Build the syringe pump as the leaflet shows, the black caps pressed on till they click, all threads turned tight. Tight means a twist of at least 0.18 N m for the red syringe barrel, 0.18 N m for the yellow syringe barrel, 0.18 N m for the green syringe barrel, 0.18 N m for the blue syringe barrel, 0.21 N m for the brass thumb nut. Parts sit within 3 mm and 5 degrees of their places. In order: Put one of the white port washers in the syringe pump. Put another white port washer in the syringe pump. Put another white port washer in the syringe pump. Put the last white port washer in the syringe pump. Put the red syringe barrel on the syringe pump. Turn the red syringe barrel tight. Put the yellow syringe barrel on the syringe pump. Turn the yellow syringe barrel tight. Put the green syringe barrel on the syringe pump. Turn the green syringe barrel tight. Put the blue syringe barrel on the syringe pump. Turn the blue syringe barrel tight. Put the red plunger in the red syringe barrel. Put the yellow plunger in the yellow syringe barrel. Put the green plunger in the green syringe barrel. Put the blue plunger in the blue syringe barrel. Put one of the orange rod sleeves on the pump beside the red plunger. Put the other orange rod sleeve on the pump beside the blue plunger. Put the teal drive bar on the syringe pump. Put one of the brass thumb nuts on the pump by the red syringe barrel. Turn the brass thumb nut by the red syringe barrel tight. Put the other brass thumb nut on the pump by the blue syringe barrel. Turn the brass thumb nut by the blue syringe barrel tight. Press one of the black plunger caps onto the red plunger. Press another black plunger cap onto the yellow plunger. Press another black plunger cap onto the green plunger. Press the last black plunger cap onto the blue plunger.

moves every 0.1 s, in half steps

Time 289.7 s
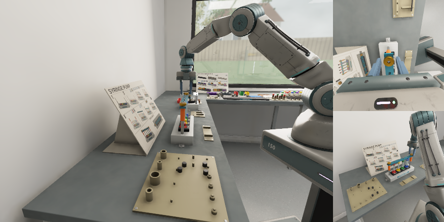C515 R529538489500600500600500496041e576457418

R500500500500388500500
R500500500500388500500
R500500500499386502500
R500500500499386502500
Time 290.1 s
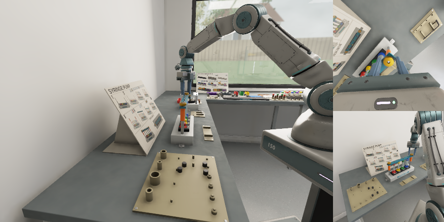C515 R529538489500600500572500569041e580455422

R500500500500386500500
R500500500500386500500
R501500498499386502500
R502500501499386502500
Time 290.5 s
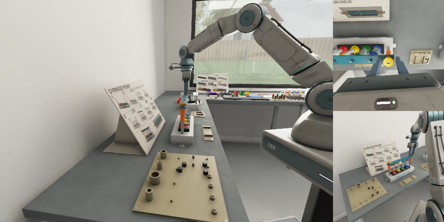C515 R529538489500600500500500600041e585454425

R500500500500386500500
R500498500500388500500
R500500500500388500500
R500500500499386502500
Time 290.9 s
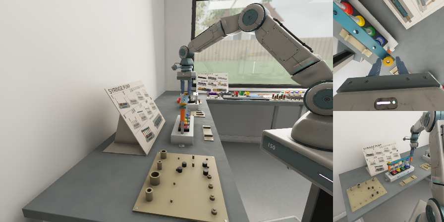C515 R529538489500600500428500570041e588454429

R500500500497386501500
R500500500498386499500
R500500500500386500500
R499500497499386502500
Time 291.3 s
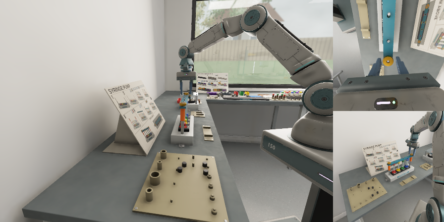C515 R529538489500600500400500497041e592454433

R501500498499388502500
R500500500499394502500
R500500500500430500500
hold
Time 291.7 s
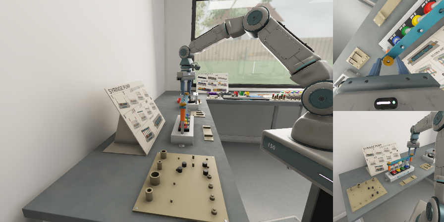C515 R529538489500600500425500434041e595455436

hold
R500500500500500500460
hold
hold
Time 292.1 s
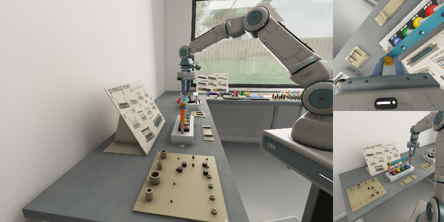C515 R529538489500600500427500432029e595455436

hold
R500500500500508500500
R500500500500546500500
R500500500500586500500
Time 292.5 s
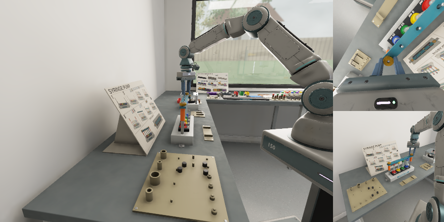C515 R529538489500600500414500449029e595455436

R500500500500608500500
R500500500500614500500
R498500499501614498500
R498500499501614498500
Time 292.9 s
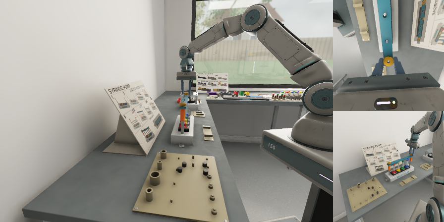C515 R530538489500600500403500525029e591454432

R498500499501614498500
R498500499501614498500
R498500499501614498500
R497500501501614498500
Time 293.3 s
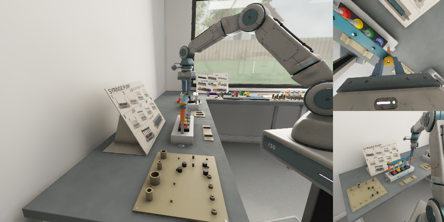C515 R530538489500600500443500582029e588454428

R497500501501614498500e474504477
R497500501501612498500
R497500501501612498500
R497500501500614500500
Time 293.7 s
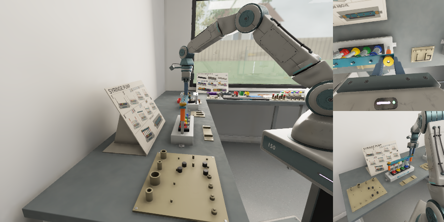C515 R530538489500600499528500596029e583455424

R497500501502614501500
R496500503503614499500
R496500503501614498500
R498500504501614498500
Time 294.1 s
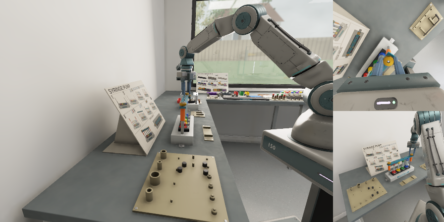C515 R530538489500600499584500555029e579456421

R498500504503614499500
R498500504503614499500
R498500504503614499500
R498500504501614498500
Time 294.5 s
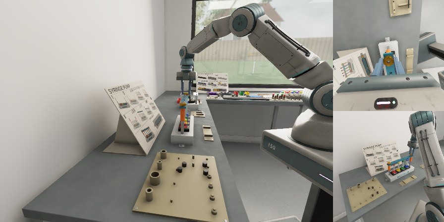C515 R529538489499600499595500468028e575457417

R498500504502614496500
R499500502502614496500
R499498502501614498500
R499498502501614498500
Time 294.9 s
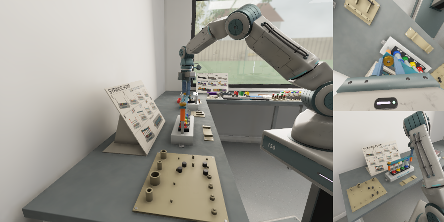C515 R529538489500600499543500410028e570460414

R499498502501614498500
R499498502501614498500
R499498502501612498500
R499498502501612498500e472524485
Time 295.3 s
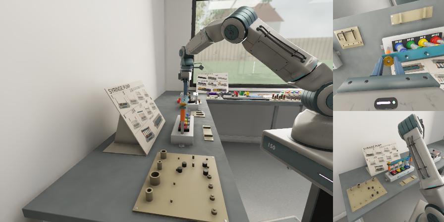C515 R529538489500600499465499406028e566463411

R499498502501614498500
R499498502501608498500
R499498502503570499500
hold
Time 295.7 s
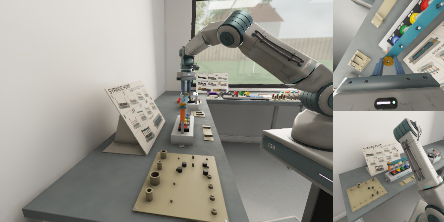C515 R529538489500600500418500443028e562467408

hold
R499498502500500500500
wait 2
R499498502500498500513
hold
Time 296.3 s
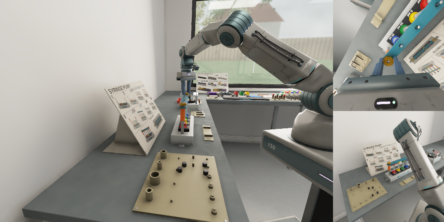C515 R529538489500600500417500444037e561467408

hold
hold
R501500498500492500500
R501500498500456500500
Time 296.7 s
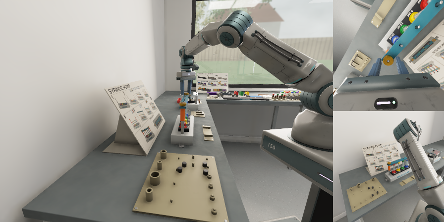C515 R529538489500600499419500442041e562467408

R500500500500416500500
R500500500499394502500
R500500500499390502500
R500500500499388502500
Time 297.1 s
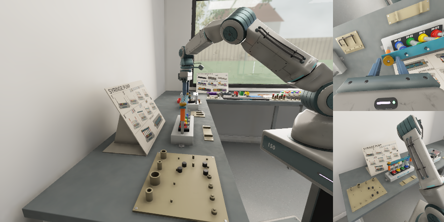C515 R529538489500600499462500407041e566463410

R502500501500388500500
R500500500499388502500
R501500498499390502500
R500500500499390502500e518488512
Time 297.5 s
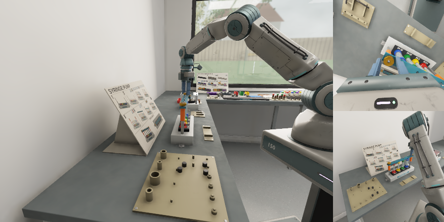C515 R529538489500600500548500412041e570460414

R500500500500388500500
R500500500500388500500
R500498500499388502500
R502500501499390502500
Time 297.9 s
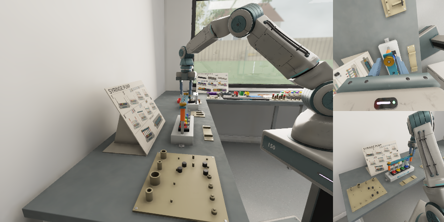C515 R529538489500600500593500463041e574458417

R500500500499388502500
R501500498500388500500
R501500498500388500500
R500500500500390500500
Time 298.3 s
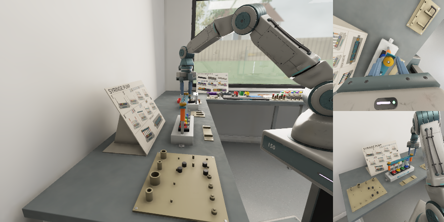C515 R529538489500600500587500549041e579455420

R500500500497390501500
R500500500497388501500
R500500500499388502500
R500498500500388500500
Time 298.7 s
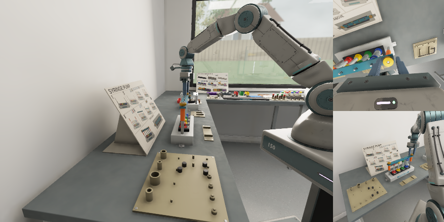C515 R529538489500600500527501596041e583455424

R500498500500390500500
R500500500499390502500
R500500500499390502500
R500500500500388500500
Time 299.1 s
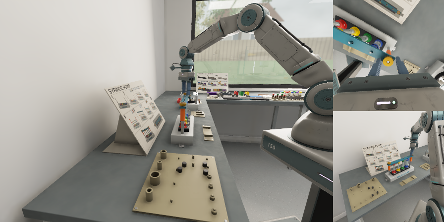C515 R529538489500600500461500592041e587454428

R498500499500388500500
R500500500499388502500
R502500501499388502500
R500500500500388500500
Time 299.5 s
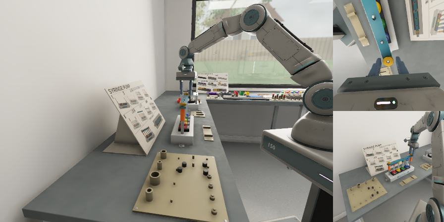C515 R529538489500600500404500527041e591454431

R499500497500390500500
R500500500497390501500
R502500501497396501500
R500500500500432500500
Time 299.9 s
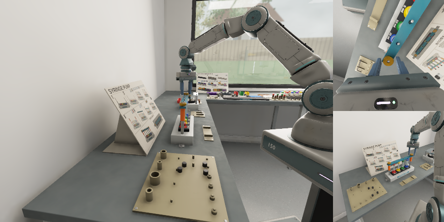C515 R529538490500600499412500453041e594455435

R499500497500472500500
hold
R502500501500500500460
R502500501500502500460
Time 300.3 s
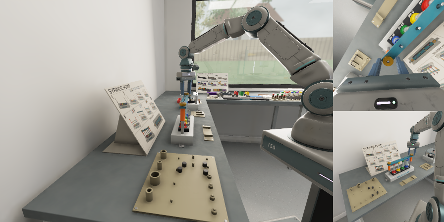C515 R529538489500600500419500442036e595455436

R500500500500502500463
hold
R500500500500508500500
R500500500500544500500
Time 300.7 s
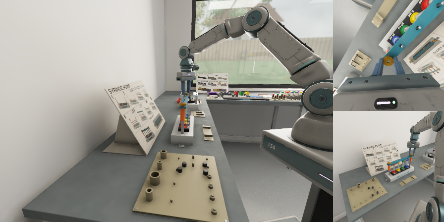C515 R529538489500600500417500444028e594455436

R500500500500584500500
R500500500500608500500
R498500499503612499500
R498500499503612499500
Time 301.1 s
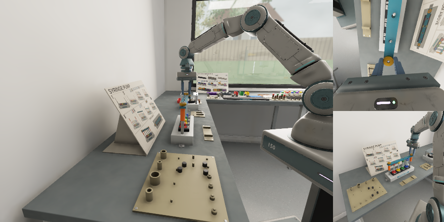C515 R530538489500600499400500498028e592454432

R498500499501612498500
R498500499501614498500
R498500499501614498500
R498500499501614498500
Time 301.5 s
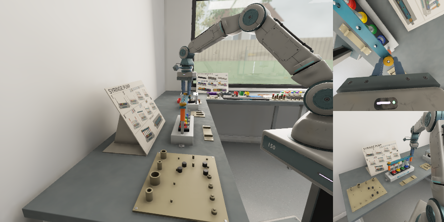C515 R530538489500600500436500577028e588454428

R497500501500612500500
R497500501500612500500
R497500501501612498500
R497500501501614498500
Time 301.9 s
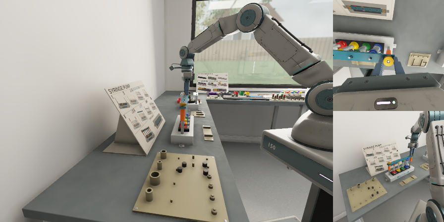C515 R530538489500600500510500600028e584454425

R497500501501614498500
R497500501502614501500
R496500503503612499500
R496500503503612499500e473510479
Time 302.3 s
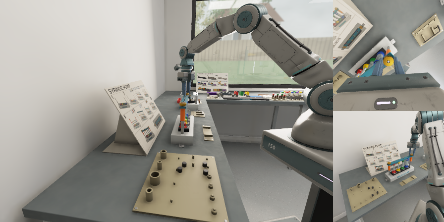C515 R530538489500600499578500562028e580455421

R498500504501612498500
R499500502503614499500
R499500502503614499500
R499500502503614499500
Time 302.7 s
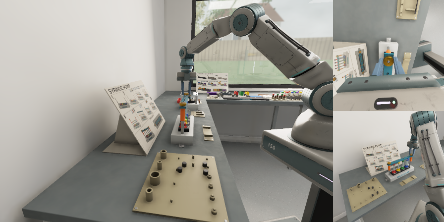C515 R529539489500600500600500497028e575457417

R499500502501612498500
R499500502501612498500
R499498502501614498500
R499498502501614498500
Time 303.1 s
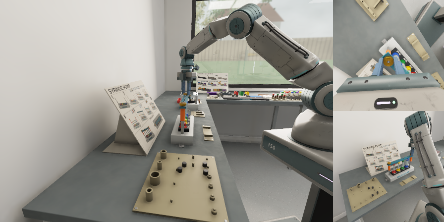C515 R529539489500600500560500420028e571459414

R499498502501612498500
R499498502501612498500
R499498502501614498500
R499498502501614498500
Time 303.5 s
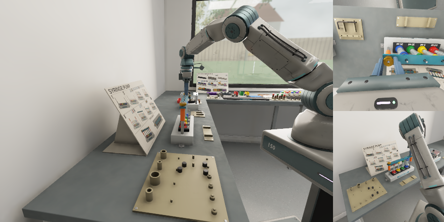C515 R529539489500600500485500401028e566463411

R499498502501610498500
R499498502500590500500
R499498502500568500500e482518490
R500498500500544500500
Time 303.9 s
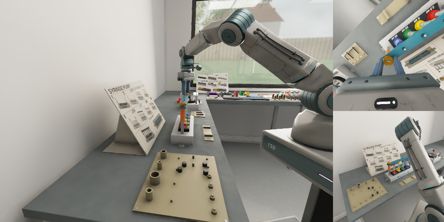C515 R529539489500600500433499425029e563466409

R500498500501526498500
R501500498500512500500
R501500498500506500500
hold
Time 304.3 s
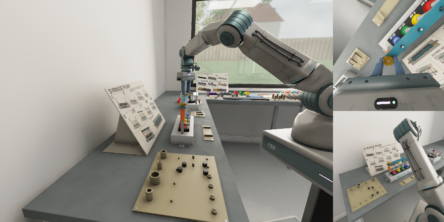C515 R529539489500600500422500437029e562467408

hold
R501500498500500500519
hold
hold
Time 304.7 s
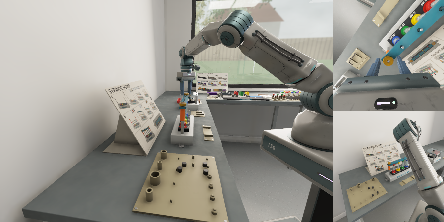C515 R529539489500600500422500437048e562467408

hold
hold
hold
R500500500500470500492
R500500500500444500460
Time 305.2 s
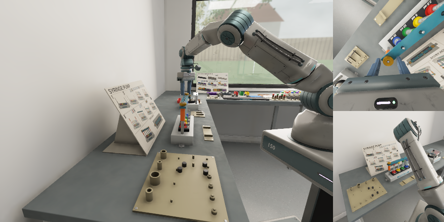C515 R529539489500600500431500428031e562467408

R500498500500454500460
R500498500500480500490
R500498500500496500490
R500498500500502500490
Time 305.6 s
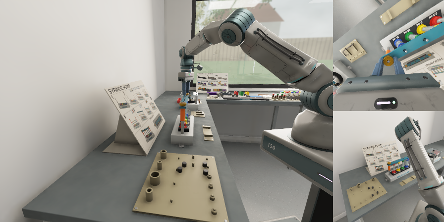C515 R529539489500600500442500419028e563466409

R500498500500522500500
R500498500500546500500
R500498500500556500500
R500498500500554500500
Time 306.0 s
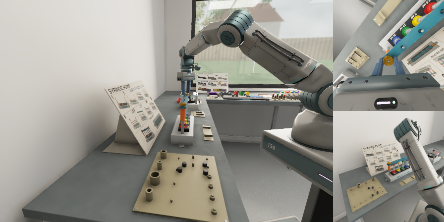C515 R529539489500600500424500435029e562467408

R500500500500540500500
R500500500500528500500
hold
hold
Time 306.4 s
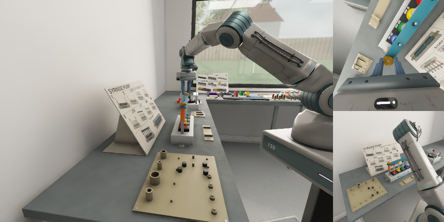C515 R529539489500600500412500452028e561468408

hold
R500500500500508500500
R500500500500516500500
hold
hold
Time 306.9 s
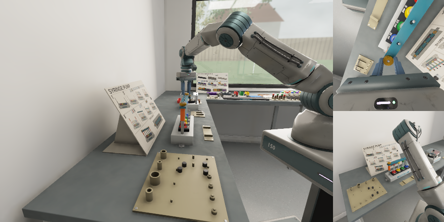C515 R529539489500600500410500457028e561468407

hold
R501500498500504500519
hold
hold
